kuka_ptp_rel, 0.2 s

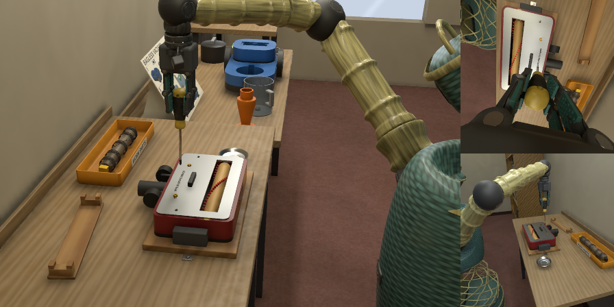R joints 142 40 64 94 128 98 -36, 685 -208 242, 0 -1 -100, 99 -13 0, 31. Torso joints 403. Camera 432 1051 744, 9 -89 -44, -99 -11 2

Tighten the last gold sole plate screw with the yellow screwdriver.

PTP_REL {A1 -2.83, A2 -0.30, A3 4.16, A4 -0.16, A5 -1.54, A6 1.26, A7 -20.22}
GRIP(21.4)
